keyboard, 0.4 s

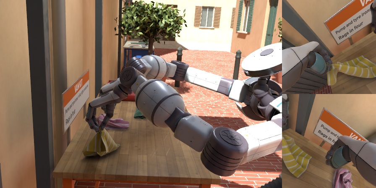R -145 447 1358, -6 100 0, -100 -6 2, 0, tips 21 49 153, 30 67 155, 6 67 154. L -153 443 1115, -8 100 -1, 100 8 -2, 0, tips 22 -52 151, 30 -70 154, 6 -68 153. Base. Camera 1459, 1 26 97, 100 -4 0

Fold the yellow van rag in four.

R> d15 f19 s15 e1 l1 z11 thumb 0 -5 0 index 0 4 0 middle 0 4 0 L> d10 f18 s13 e1
